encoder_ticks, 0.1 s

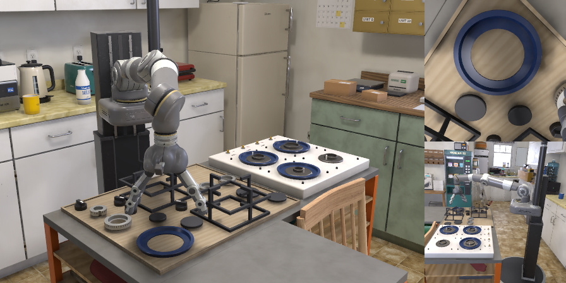R joints 1 75 -44 32 12 99 74, 810 -164 116, -1 0 -100, -60 -80 1, 152, tips 0 -96 174, 30 94 176, 0 94 176, -30 94 176. Torso joints 810. Base. Camera 1862 -597 645, -84 45 -30, 48 88 0
2061,2900,1545,2408,2185,3175,2888,152,0,-96,174,30,94,176,0,94,176,-30,94,176,810,0,0,2048

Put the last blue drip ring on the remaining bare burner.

2078,2931,1552,2383,2201,3150,2916,152,0,-96,174,30,94,176,0,93,177,-30,94,176,810,0,0,2048
